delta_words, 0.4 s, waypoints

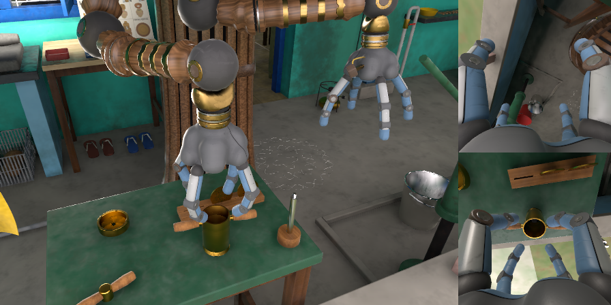R -25 476 561, 0 100 0, 86 0 -51, 86, tips 0 -56 178, 48 0 178, 0 49 178, -48 0 178. L 358 425 835, 7 99 -12, -100 6 -5, 195, tips 0 110 179, 110 0 179, 0 -110 179, -110 0 179. Base. Camera 609, 0 54 84, 100 -1 0

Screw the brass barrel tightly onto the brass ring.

R left 1 down 43 near 1 close 1t500503500i505500501m500503501r496500501 L right 0 B500500500
